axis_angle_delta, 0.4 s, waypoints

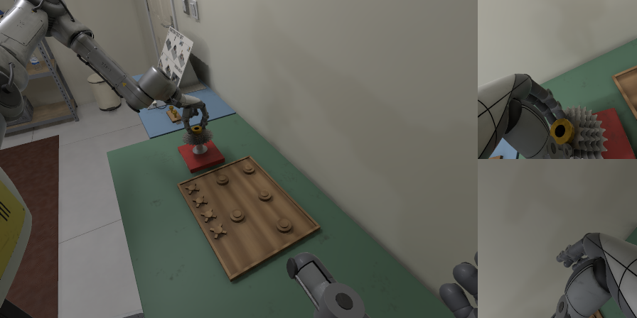R 535 -232 507, 14 99 -3, 94 -14 -31, 104, tips 9 -10 133, 25 112 135, 7 113 135, -11 113 131. L 464 541 138, 0 0 -100, -85 -52 0, 36, tips 14 -22 134, 25 -73 135, 7 -75 135, -11 -43 71. Base. Camera 428 -276 654, 17 75 -64, 97 -25 -3

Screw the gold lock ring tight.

right position: 0.0 0.0 0.0; rotation: 0.42 -0.89 -0.17 0.1
left position: -0.1 -0.1 0.1; rotation: 0.00 0.01 -1.00 26.2; gripper: 1.7; thumb: 0.2 -2.3 -0.5; index: -0.1 1.0 -0.3; middle: -0.1 1.2 -0.4; ring: 0.0 0.0 -0.2
base: 0.0 0.0 0.0
